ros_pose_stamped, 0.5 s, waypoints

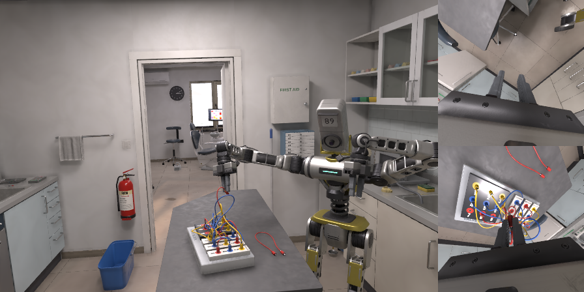R 560 -321 252, 28 30 -91, -14 95 27, 9. L 417 221 290, 24 0 -97, -88 42 -22, 29. Base. Camera 1657 598 679, -75 -65 -15, -65 76 -4
right_pose: {position: {x: 0.5604, y: -0.3214, z: 0.2524}, orientation: {x: -0.049, y: 0.977, z: 0.145, w: 0.151}}
right_gripper: {position: 0.0089}
left_pose: {position: {x: 0.4174, y: 0.2207, z: 0.2898}, orientation: {x: -0.534, y: 0.836, z: -0.068, w: 0.103}}
left_gripper: {position: 0.0288}
base: {forward: 0.0000, left: 0.0000, turn_left: 0.000}

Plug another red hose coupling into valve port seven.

right_pose: {position: {x: 0.5931, y: -0.4043, z: 0.1954}, orientation: {x: -0.204, y: 0.915, z: 0.122, w: 0.325}}
right_gripper: {position: 0.0003}
left_pose: {position: {x: 0.4175, y: 0.2207, z: 0.2893}, orientation: {x: -0.534, y: 0.836, z: -0.067, w: 0.103}}
